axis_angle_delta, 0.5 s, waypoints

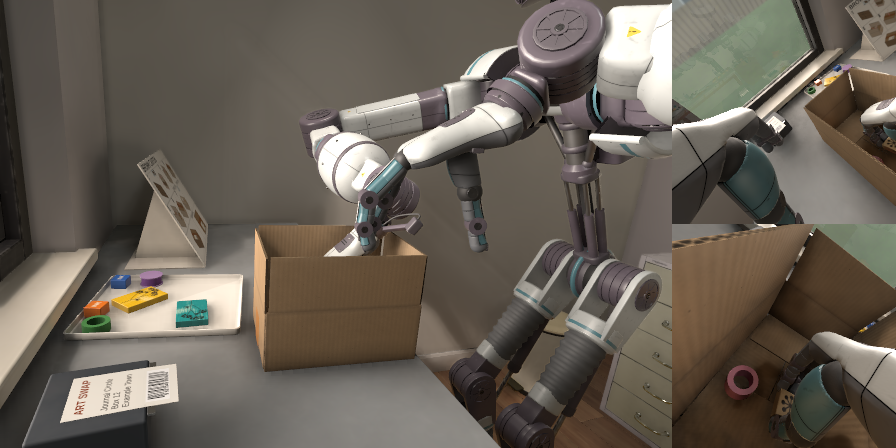R 554 54 814, -18 1 -98, 98 -5 -18, 36, tips 22 27 153, 30 82 155, 6 85 154. L 556 292 1045, 1 -1 -100, -97 26 -1, 119, tips 21 14 152, 30 -130 154, 6 -130 155. Base. Camera 827 718 1177, -33 -91 -25, -95 32 7

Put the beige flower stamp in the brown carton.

right position: 0.0 0.0 0.2; rotation: 0.60 -0.76 -0.26 0.1; gripper: 3.8; thumb: 0.0 -0.1 0.0; index: 0.0 0.1 0.0; middle: 0.0 0.1 0.0
left position: 0.0 0.0 0.0; thumb: 0.0 0.0 0.0; index: 0.0 0.0 0.0; middle: 0.0 0.0 0.0
base: 0.0 0.0 0.0
